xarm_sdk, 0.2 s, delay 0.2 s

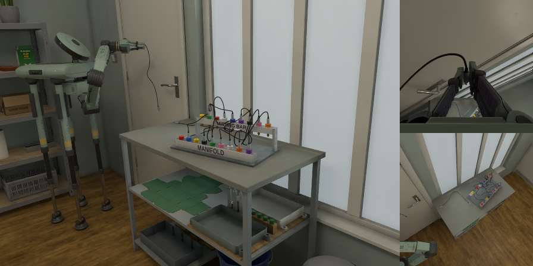R 552 216 1290, 90 43 -4, 27 -50 82, 11. Base. Camera 1815 -1765 1313, -38 88 -27, 92 39 -4
arm.set_servo_cartesian([551.9, 215.9, 1289.5, 92.7, -34.9, 113.8])
arm.set_gripper_position(78)
base.move(0.0, 0.0, 0.0)

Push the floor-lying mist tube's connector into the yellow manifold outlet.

arm.set_servo_cartesian([551.8, 216.0, 1328.0, 92.5, -35.0, 113.9])
arm.set_gripper_position(1)
base.move(0.1, 0.0, 0.0)
